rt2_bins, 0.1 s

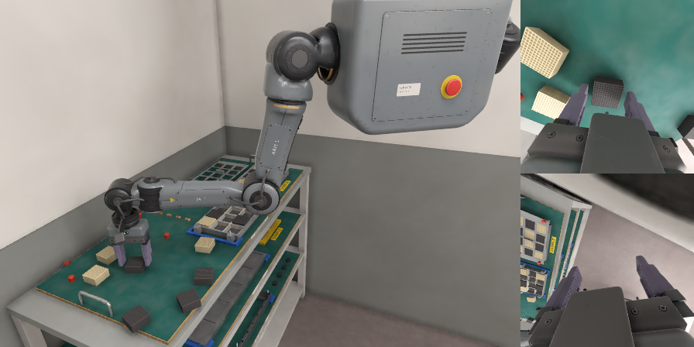R 560 -173 399, 0 0 -100, 0 -100 0, 94. L 110 680 42, 0 0 -100, -19 -98 0, 63. Base. Camera -725 455 656, 90 -15 -41, -18 -98 -3

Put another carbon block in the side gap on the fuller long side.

0 128 128 128 128 128 128 0 128 128 128 128 128 128 143 128 128 128
